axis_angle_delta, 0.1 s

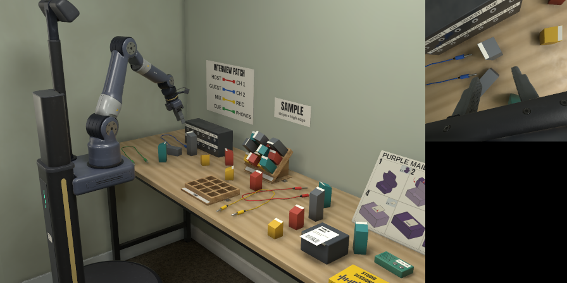R 548 111 208, 34 -6 -94, -18 -98 0, 50. Base. Camera -781 -1901 884, 58 75 -31, 79 -61 -1

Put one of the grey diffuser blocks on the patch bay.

position: -0.1 1.2 -1.7; rotation: -0.07 -0.35 -0.93 9.1; gripper: 5.5
base: 0.0 0.0 0.0
